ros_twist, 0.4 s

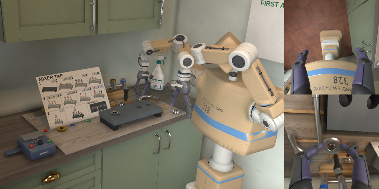R 160 -659 123, 5 -2 -100, 97 23 5, 45, tips 0 -31 146, 0 31 147. L 283 -31 273, 0 0 -100, 0 -100 0, 126, tips 0 75 146, 0 -74 147. Base. Camera 1106 1109 864, -44 -82 -35, -89 46 6

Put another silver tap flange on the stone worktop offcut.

right_twist: {linear: {x: 0.109, y: 0.196, z: 0.024}, angular: {x: -0.02, y: 0.09, z: 0.80}}
right_gripper: {position: 0.030}
right_thumb: {thumb_x: 0.000, thumb_y: 0.000, thumb_z: 0.000}
right_index: {index_x: 0.000, index_y: 0.000, index_z: 0.000}
left_twist: {linear: {x: 0.000, y: 0.001, z: 0.000}, angular: {x: 0.00, y: 0.00, z: 0.00}}
left_gripper: {position: 0.126}
left_thumb: {thumb_x: 0.000, thumb_y: 0.000, thumb_z: 0.000}
left_index: {index_x: 0.000, index_y: 0.000, index_z: 0.000}
cmd_vel: {linear: {x: 0.000, y: 0.000}, angular: {z: 0.000}}
